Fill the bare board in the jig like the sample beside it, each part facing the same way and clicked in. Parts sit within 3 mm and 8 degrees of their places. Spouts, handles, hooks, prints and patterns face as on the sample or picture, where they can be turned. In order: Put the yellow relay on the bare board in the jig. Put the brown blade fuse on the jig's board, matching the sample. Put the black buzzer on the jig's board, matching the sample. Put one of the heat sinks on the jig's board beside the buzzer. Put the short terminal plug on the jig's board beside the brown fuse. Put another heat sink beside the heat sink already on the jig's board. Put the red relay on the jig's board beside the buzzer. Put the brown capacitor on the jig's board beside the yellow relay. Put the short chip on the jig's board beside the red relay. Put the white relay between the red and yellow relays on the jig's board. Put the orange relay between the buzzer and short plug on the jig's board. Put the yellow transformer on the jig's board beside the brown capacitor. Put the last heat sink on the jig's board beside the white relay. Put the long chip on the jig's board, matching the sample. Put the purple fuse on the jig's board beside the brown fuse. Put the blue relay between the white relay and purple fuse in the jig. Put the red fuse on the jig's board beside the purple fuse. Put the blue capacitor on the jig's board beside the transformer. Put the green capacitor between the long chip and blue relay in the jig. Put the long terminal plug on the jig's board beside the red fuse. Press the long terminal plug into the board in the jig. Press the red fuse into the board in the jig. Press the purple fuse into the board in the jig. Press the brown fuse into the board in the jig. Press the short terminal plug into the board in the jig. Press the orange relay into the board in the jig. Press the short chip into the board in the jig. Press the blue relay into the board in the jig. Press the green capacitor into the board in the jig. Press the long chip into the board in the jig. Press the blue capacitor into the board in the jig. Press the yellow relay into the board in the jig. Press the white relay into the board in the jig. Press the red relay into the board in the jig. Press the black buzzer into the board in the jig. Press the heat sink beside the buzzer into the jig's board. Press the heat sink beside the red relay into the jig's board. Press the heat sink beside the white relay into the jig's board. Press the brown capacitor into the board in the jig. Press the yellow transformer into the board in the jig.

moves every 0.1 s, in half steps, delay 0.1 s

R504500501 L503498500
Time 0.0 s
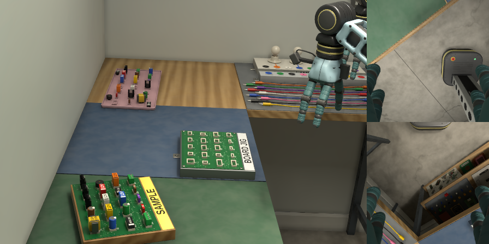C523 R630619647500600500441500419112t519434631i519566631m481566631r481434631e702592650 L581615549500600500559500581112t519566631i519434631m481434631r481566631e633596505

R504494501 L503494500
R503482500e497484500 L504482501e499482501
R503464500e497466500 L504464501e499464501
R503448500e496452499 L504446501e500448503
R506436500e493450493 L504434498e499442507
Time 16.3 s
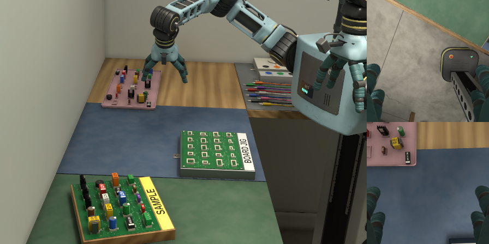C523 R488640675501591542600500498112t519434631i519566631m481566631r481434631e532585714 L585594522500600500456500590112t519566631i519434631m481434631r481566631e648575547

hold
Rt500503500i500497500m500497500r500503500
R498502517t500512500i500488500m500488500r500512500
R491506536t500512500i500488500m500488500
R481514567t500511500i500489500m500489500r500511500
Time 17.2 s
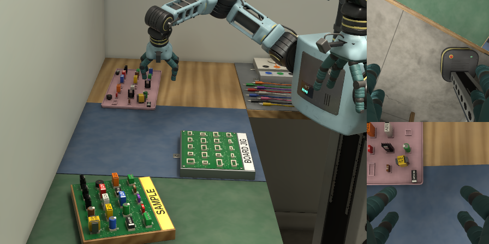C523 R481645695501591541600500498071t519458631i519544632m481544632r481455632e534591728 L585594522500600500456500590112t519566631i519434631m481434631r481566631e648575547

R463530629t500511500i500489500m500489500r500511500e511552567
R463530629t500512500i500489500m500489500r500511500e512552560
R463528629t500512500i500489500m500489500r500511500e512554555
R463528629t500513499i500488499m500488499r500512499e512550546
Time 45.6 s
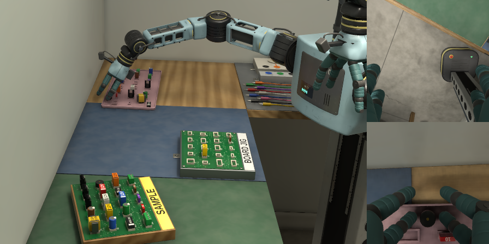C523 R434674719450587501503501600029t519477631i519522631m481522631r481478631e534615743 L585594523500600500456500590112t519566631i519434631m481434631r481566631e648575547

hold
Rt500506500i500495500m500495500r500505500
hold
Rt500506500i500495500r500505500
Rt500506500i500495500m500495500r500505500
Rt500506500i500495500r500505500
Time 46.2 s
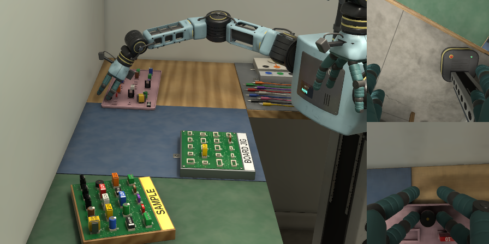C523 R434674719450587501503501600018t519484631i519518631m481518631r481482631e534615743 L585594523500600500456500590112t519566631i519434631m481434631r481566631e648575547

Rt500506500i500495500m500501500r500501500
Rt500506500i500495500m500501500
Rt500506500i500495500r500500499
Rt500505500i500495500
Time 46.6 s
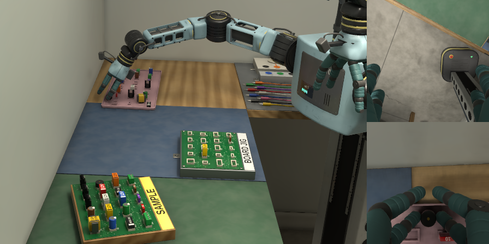C523 R434674719450587501503501600004t519492631i519512631m481519631r481483632e534615743 L585594523500600500456500590112t519566631i519434631m481434631r481566631e648575547

Ri500495500
Ri500495500
Rt500504498i500496498m500494498r500505499
Ri500495497m500493498r500506498
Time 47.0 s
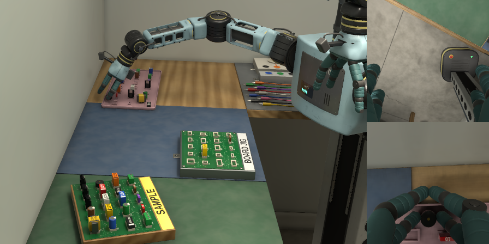C523 R434674719450587501503501600000t519494632i519508632m481519631r481483631e534615743 L585594523500600500456500590112t519566631i519434631m481434631r481566631e648575547

Ri500496497m500494498
R503488500i500496498
R503468500
R512444490500494500500
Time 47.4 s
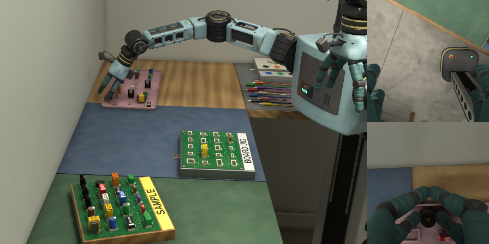C523 R434674719450587501503501600000t519496631i519508631m481517631r481484631e534615743 L585594523500600500456500590112t519566631i519434631m481434631r481566631e648575547

R530420471500484500500
R552416450500472500500
R571428429500462500500
R582454418500454500500
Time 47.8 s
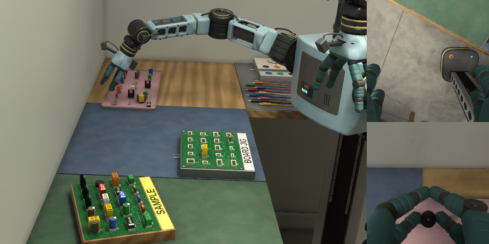C523 R440661714450587496493501600000t519496631i519508631m481517631r481484631e538613748 L585594523500600500456500590112t519566631i519434631m481434631r481566631e648575547

R588476410500450500500i500496498
R590490409500450500500
R590498409499450499500t500502499
R591500410500450497500e513504512
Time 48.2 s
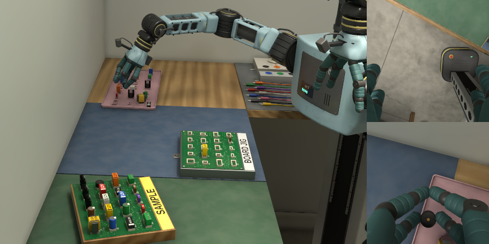C523 R454657698452586483465500594000t519496631i519508631m481517631r481484631e543615753 L585594523500600500456500590112t519566631i519434631m481434631r481566631e648575547

R593500409500450497500e510500510
R593500409499450499500e507494504
R593500409499450499500e501498501
R593500409499450499500e497498497
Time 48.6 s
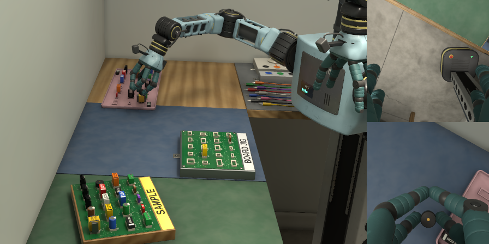C523 R470657682460586470440500580000t519495631i519508631m481517631r481484631e545615754 L585594523500600500456500590112t519566631i519434631m481434631r481566631e647575547

R593500411500450497500e493492493
R594502410500448497500i500497499
R594500410499448499500
R594500410499450499500
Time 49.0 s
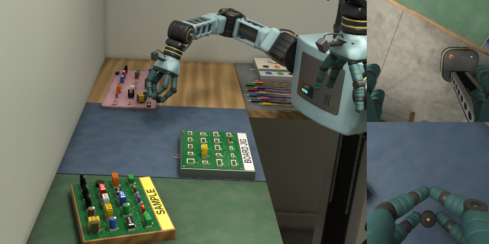C523 R485657667470587460419499558000t519495631i519508631m481517631r481484631e543613753 L585594523500600500456500590112t519566631i519434631m481434631r481566631e648575547

R593500411499450499500
R593502411499450499500
R593506411499450499500
R591508413500450500500e466472452
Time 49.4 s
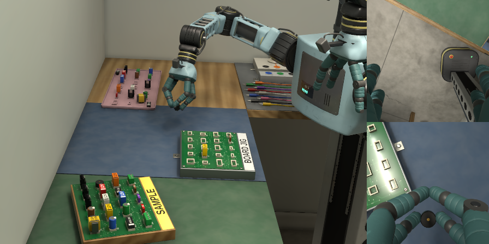C523 R501657651483587453405499532000t519495631i519509631m481517631r481484631e538610747 L585594523500600500456500590112t519566631i519434631m481434631r481566631e648575547

R590510417501452499500e464472445
R578508430499458499500e470476447
R560508447499468499500
R538504467499480499500
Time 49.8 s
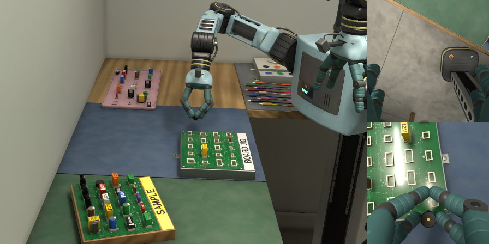C523 R516658637496587451400499506000t519495631i519509631m481517631r481484631e533606739 L585594522500600500456500590112t519566631i519434631m481434631r481566631e648575547

hold
hold
hold
hold
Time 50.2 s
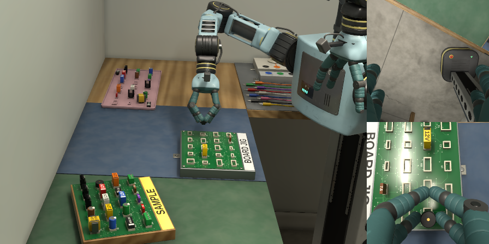C523 R519659634500587451400500500000t519495631i519509631m481517631r481484631e532605737 L585594522500600500456500590112t519566631i519434631m481434631r481566631e648575547

R501512499
R501526496
R503538497
R501542499
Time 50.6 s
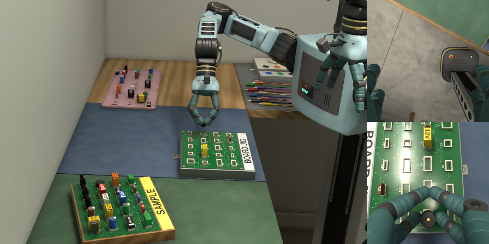C523 R519662634500587451400500500000t519495631i519509631m481517631r481484631e531606736 L585594522500600500456500590112t519566631i519434631m481434631r481566631e648575547

R501534501
R501522501
R503512503
R503508503
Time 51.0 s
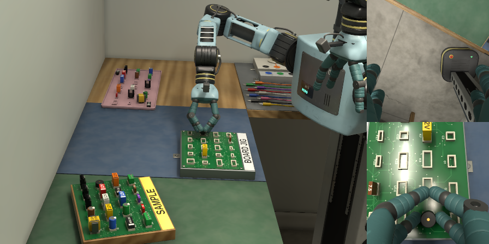C523 R519667634500587451400500500000t519495631i519509631m481517631r481484631e531608736 L585594522500600500456500590112t519566631i519434631m481434631r481566631e648575547

R501506501
Ri500497498
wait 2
Rt500500499i500498499m500497499r500504499
R501500501t500492500i500505500m500501500r500499500
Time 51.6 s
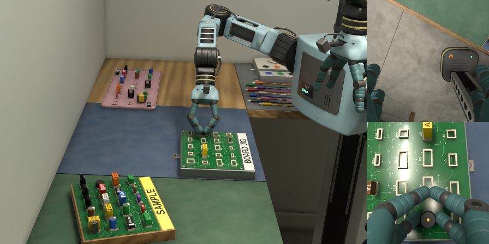C523 R519668634500587451400500500000t519495631i519509630m481517631r481484631e531608736 L585594522500600500456500590112t519566631i519434631m481434631r481566631e648575547

Rt500483501i500513501m500505501r500495501
Rt500483501i500515501m500506501r500494501
Rm500505500r500494500
Ri500505500m500503500r500497500
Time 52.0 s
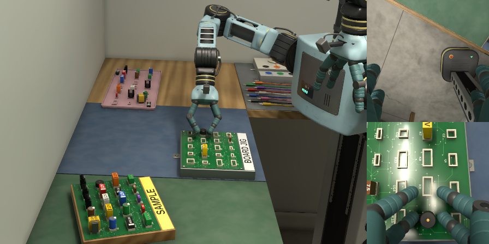C523 R519668634500587451400500500028t519478632i519522631m481522631r481478631e531608736 L585594522500600500456500590112t519566631i519434631m481434631r481566631e648575547

hold
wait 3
R501488501
R501470501
R492456520500506500500
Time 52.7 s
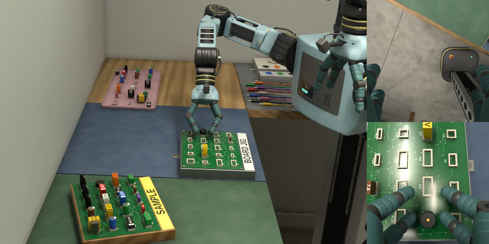C523 R519667634500587451400500500031t519476632i519523631m481523631r481477631e531608736 L585594522500600500456500590112t519566631i519434631m481434631r481566631e648575547

R478450553499514499500
R461456586497524500500
R451468610494530500500
R445482621494534500500
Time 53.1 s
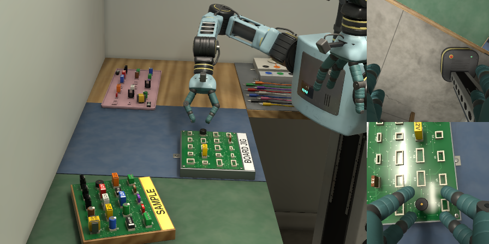C523 R515659643495586450400500509031t519476632i519523631m481523631r481477631e538611747 L585594522500600500456500590112t519566631i519434631m481434631r481566631e648575547

R444492625494536500500
R443498624496536502500
R443500624496536502500
R444500625496536502500
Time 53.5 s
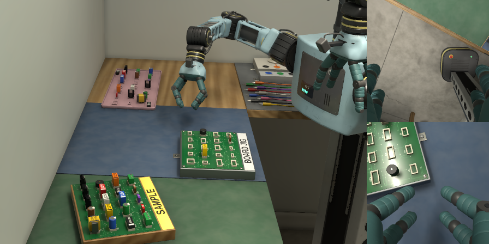C523 R504657664484584448404500530031t519476632i519523631m481523631r481477631e552621760 L585594523500600500456500590112t519566631i519434631m481434631r481566631e647575547

R444502625496536502500e571550535
R444502625497536503500e563548529
R444500625497536503500e559548522
R444500625496536504500
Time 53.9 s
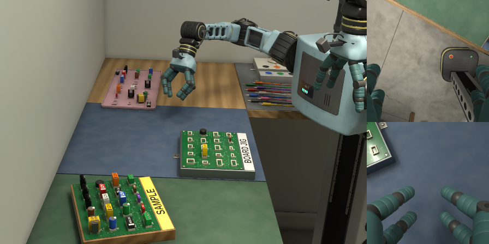C523 R495657683474582450412501547031t519476632i519523631m481523631r481477631e561627765 L585594523500600500456500590112t519566631i519434631m481434631r481566631e647575547

R444500625496536504500
R444500625496536504500
R444500625497536503500
R444500625497536503500e519514504
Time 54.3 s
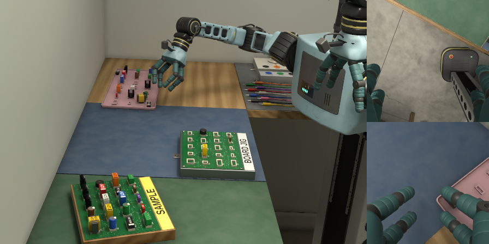C523 R484657707461580454425501566031t519476632i519523631m481523631r481477631e570634768 L585594523500600500456500590112t519566631i519434631m481434631r481566631e648574547

R446500627499538504500e513514501
R446500627497538506500e510510501
R446498627497538506500e503502500
R444500625499536507500e493498499
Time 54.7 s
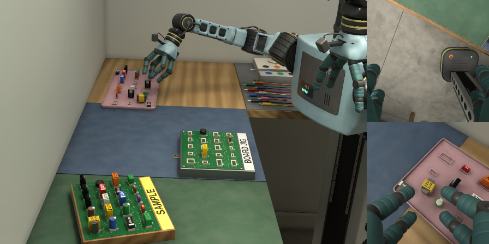C523 R474657729450578462441502580031t519476632i519523631m481523631r481477631e572635768 L585594523500600500456500590112t519566631i519434631m481434631r481566631e647575547

R444498625499536507500e489496498
R445500624499536507500
R447498625500538506500
R447498625500538506500
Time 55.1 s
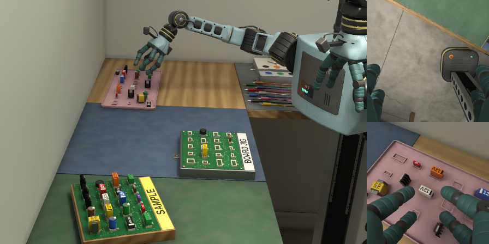C523 R463657750441576472458502591031t519476632i519523631m481523631r481477631e570634767 L585594523500600500456500590112t519566631i519434631m481434631r481566631e647575547

R447498625500538506500
R445504624500538508500
R445514624500536508500
R448524618502536507500
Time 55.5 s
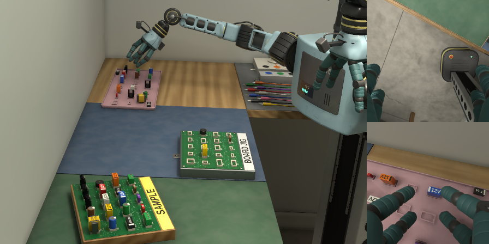C523 R454658772434574484479502598031t519476632i519523631m481523631r481477631e563629766 L585593523500600500456500590112t519566631i519434631m481434631r481566631e647575547

R452536611502534507500
R461536595503530506500
R472528572503522506500
R483516547503514503500
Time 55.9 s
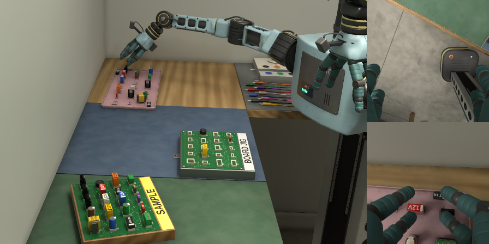C523 R445664790430572496496502600031t519476632i519523631m481523631r481477631e553623761 L585593523500600500456500590112t519566631i519434631m481434631r481566631e647575547

R492506523503508503500
hold
R500498503
hold
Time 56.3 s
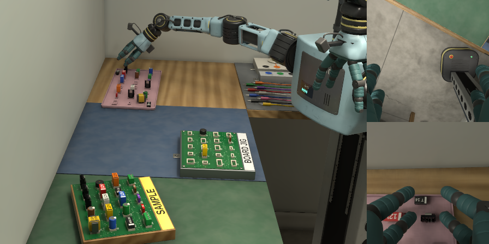C523 R444666794429571500501501600031t519476632i519523631m481523631r481477631e551622760 L585593523500600500456500590112t519566631i519434631m481434631r481566631e648575547

hold
hold
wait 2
R504496498
hold
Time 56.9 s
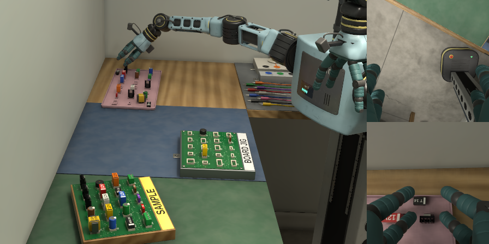C523 R443666794429571500501501600031t519476632i519523631m481523631r481477631e551622759 L585593523500600500456500590112t519566631i519434631m481434631r481566631e647575547

R503496497
hold
hold
hold
R504512498500502500500
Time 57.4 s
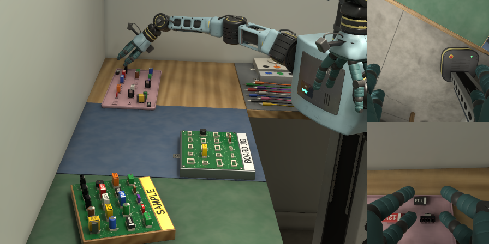C523 R443666794429571500501501600031t519476632i519523631m481523631r481477631e551622760 L585593523500600500456500590112t519566631i519434631m481434631r481566631e647575547

R504526498
R504530498500502500500
R504524498
hold
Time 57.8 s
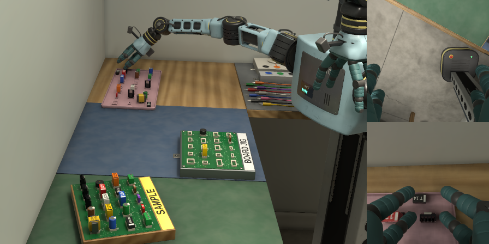C523 R444670794429571501502501600031t519476632i519523631m481523631r481477631e551623760 L585593523500600500456500590112t519566631i519434631m481434631r481566631e647575547

hold
R501500499
hold
R501498499
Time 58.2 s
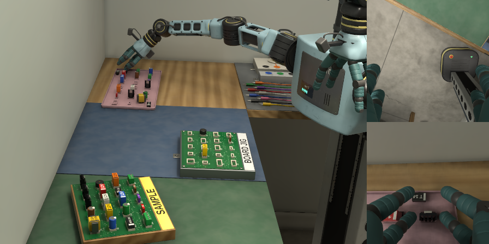C523 R444671794429571501502501600031t519476632i519523631m481523631r481477631e551623759 L585593523500600500456500590112t519566631i519434631m481434631r481566631e648575547

hold
Rt500506500i500495500m500495500r500505500
hold
Rt500506500i500495500m500495500r500505500
Rt500506500i500495500m500495500r500505500
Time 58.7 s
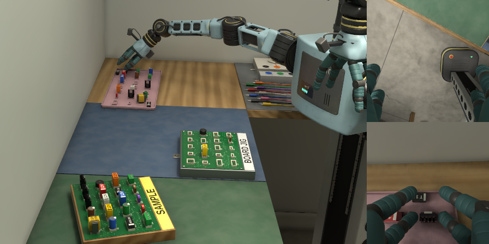C523 R444671794429571501502501600022t519482632i519520631m481519631r481481631e551623759 L585593523500600500456500590112t519566631i519434631m481434631r481566631e647575547

Rt500506500i500495500m500495500r500505500
Rt500506500i500495500m500500499r500501500
Rt500506499i500495500m500500499r500500499
Rt500506499i500495500r500500499
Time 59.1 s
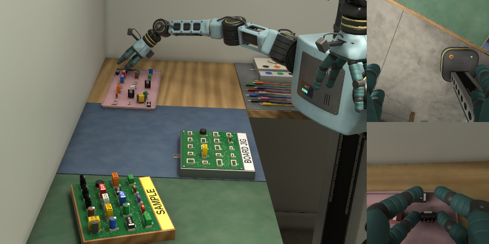C523 R444671794429571501502501600010t519489632i519514631m481518631r481482632e551623759 L585593523500600500456500590112t519566631i519434631m481434631r481566631e647575547

Rt500506500i500495500
Ri500495500
Ri500495500
Ri500495500m500500501
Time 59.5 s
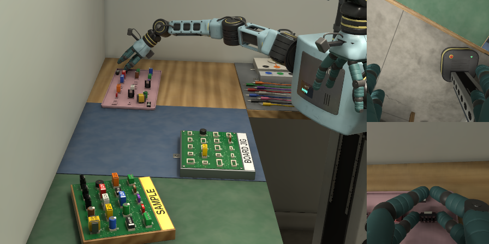C523 R444671794429571501502501600000t519495631i519509631m481519631r481482631e551623759 L585593523500600500456500590112t519566631i519434631m481434631r481566631e647575547

Rt500505498i500493497m500493498r500508498
Rt500507497i500492496m500491497r500510497
R504486498t500504498i500496497m500495498r500505498
R504468498
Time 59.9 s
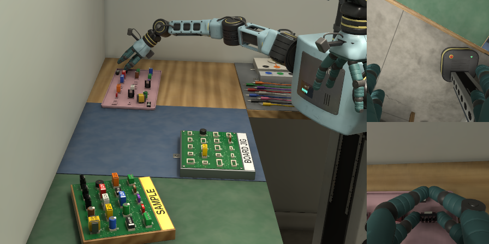C523 R444671794429571501502501600000t519496631i519508631m481517631r481483631e551623760 L585593523500600500456500590112t519566631i519434631m481434631r481566631e647575547

R505444491500506500500r500504499
R508418480499516499500
R509416478500520500500
R508440486501516501500t500502499i500496498
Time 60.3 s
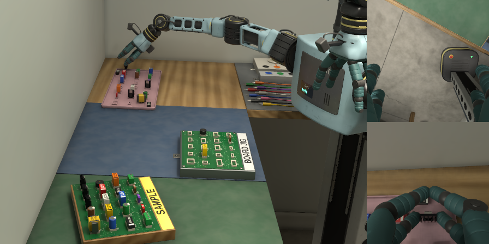C523 R444662792430571504507502600000t519496631i519508631m481518631r481483631e555623762 L585593523500600500456500590112t519566631i519434631m481434631r481566631e647575547

hold
hold
hold
hold
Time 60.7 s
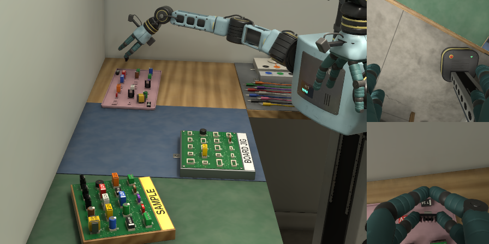C523 R445656791430571508513501599000t519496631i519509631m481518631r481483631e556624763 L585593523500600500456500590112t519566631i519434631m481434631r481566631e647575547

hold
R509486481500516497500
R514476464498530493500
R519474453498542490500
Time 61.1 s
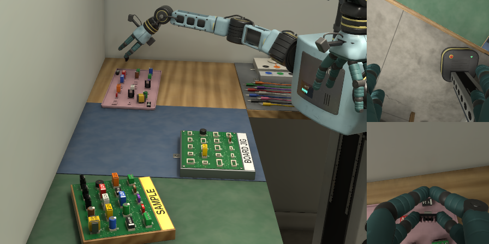C523 R445655789432572513520501598000t519496631i519509631m481518631r481483631e557624763 L585593523500600500456500590112t519566631i519434631m481434631r481566631e647575547

R522480452498546490500
R524488451497546489500
R525492452494546486500t500502499
R526494451489546485500
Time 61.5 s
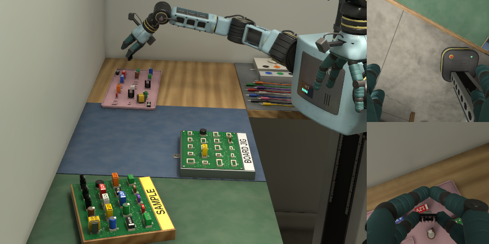C523 R449653781443577529545501589000t519496631i519509631m481518631r481483631e556623763 L585594523500600500456500590112t519566631i519434631m481434631r481566631e647575547

R528494452488544483500
R529494451488544483500i500497499
R531494449487542482500
R532496448485542484500
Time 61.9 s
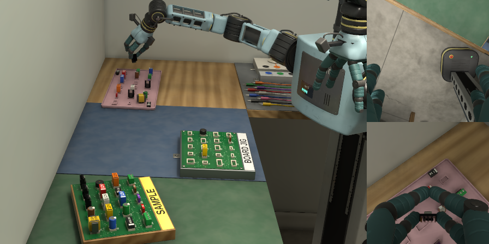C523 R454652774457583536565501576000t519496631i519509631m481518631r481483631e553621761 L585593523500600500456500590112t519566631i519434631m481434631r481566631e647575547

R535496448484542485500
R536496446482544487500i500497498
R539496446482544487500
R540496442482544487500
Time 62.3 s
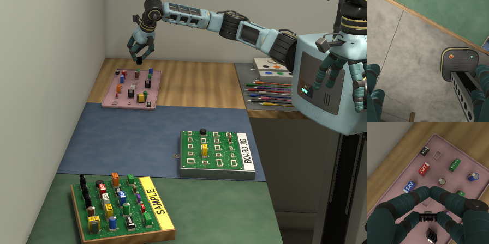C523 R460652764475590536584501554000t519496631i519509630m481518631r481483631e548618757 L585593523500600500456500590112t519566631i519434631m481434631r481566631e648575547

R542496440483544489500
R544496437483544492500
R547498434484546494500
R548498430486546495500
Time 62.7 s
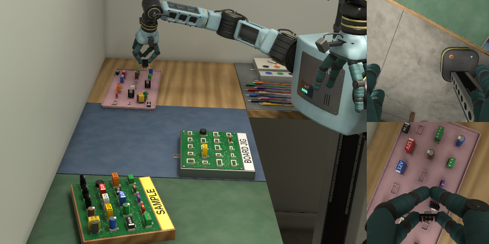C523 R468651753488594533595501530000t519496631i519509630m481518631r481483631e546617756 L585594523500600500456500590112t519566631i519434631m481434631r481566631e648575547

R549498426490546496500i500496499
R551498422491546498500e494486492
R552498420494548497500e490488490
R552498417497548497500e485490486
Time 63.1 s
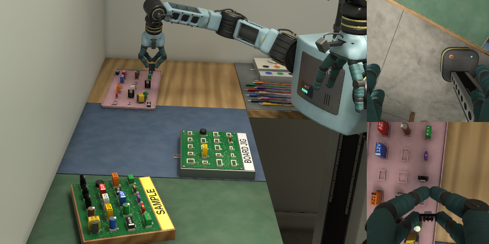C523 R476651740498595530600502502000t519496631i519509631m481518631r481483631e545616755 L585594523500600500456500590112t519566631i519434631m481434631r481566631e648575547

R552500414500548497500e479488481
R550502410504546496500e476480475
R550502407507546495500e475464468
R549500406508546494500e470458462
